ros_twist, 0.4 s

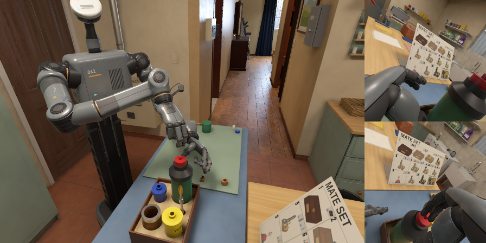R 637 9 278, 1 0 -100, 95 -30 1, 41, tips 17 19 123, 26 77 124, 6 76 124, -13 40 66. L 654 64 136, 31 -88 -37, -94 -33 0, 96, tips 17 13 122, 29 -106 124, 6 -107 124, -13 -41 66. Base. Camera 1105 -380 663, -66 59 -46, 68 73 -4

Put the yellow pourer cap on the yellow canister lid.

right_twist: {linear: {x: -0.156, y: 0.103, z: -0.119}, angular: {x: 0.00, y: -0.01, z: 1.08}}
right_gripper: {position: 0.044}
right_thumb: {thumb_x: -0.002, thumb_y: -0.028, thumb_z: 0.005}
right_index: {index_x: 0.002, index_y: 0.013, index_z: 0.003}
right_middle: {middle_x: 0.000, middle_y: 0.011, middle_z: 0.005}
right_ring: {ring_x: 0.000, ring_y: 0.000, ring_z: 0.006}
left_twist: {linear: {x: -0.058, y: 0.203, z: 0.129}, angular: {x: 0.98, y: 0.17, z: -0.54}}
left_gripper: {position: 0.096}
left_thumb: {thumb_x: 0.000, thumb_y: 0.000, thumb_z: 0.000}
left_index: {index_x: 0.000, index_y: 0.000, index_z: 0.000}
left_middle: {middle_x: 0.000, middle_y: 0.000, middle_z: 0.000}
left_ring: {ring_x: 0.000, ring_y: 0.000, ring_z: 0.000}
cmd_vel: {linear: {x: 0.000, y: 0.000}, angular: {z: 0.000}}
